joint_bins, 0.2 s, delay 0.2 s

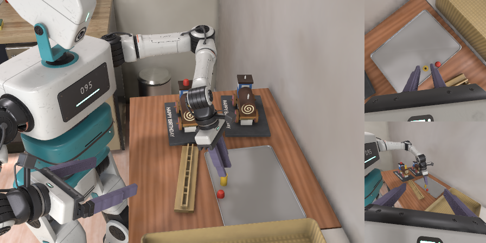R joints 28 50 15 112 -61 92 -35, 400 -222 319, 21 91 -35, 98 -21 4, 128. L joints 95 39 -100 108 -108 77 77, 517 159 74, 34 2 -94, 8 -100 1, 34. Torso joints 373. Base. Camera 846 -671 929, -40 69 -60, 87 49 -2

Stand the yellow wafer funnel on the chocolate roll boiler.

128 128 128 128 128 128 128 255 123 128 126 127 122 124 130 68 128 128 128 128
